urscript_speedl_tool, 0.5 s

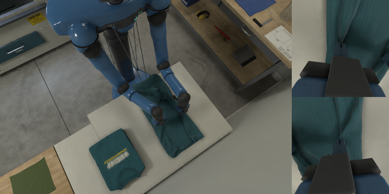R 112 1204 168, 18 97 -18, -85 6 -52, 2. L 268 1203 249, 8 96 -25, -85 -6 -52, 3. Base. Camera 1243, 0 95 30, 100 0 0

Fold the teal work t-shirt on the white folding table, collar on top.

speedl(in_tool([0.011, -0.056, 0.009, 0.28, 0.01, 0.07]), a=5) # right
rq_move(254) # right
speedl(in_tool([0.001, 0.025, 0.002, -0.29, 0.00, -0.08]), a=5) # left
rq_move(255) # left
set_base([0.000, 0.000, 0.000])
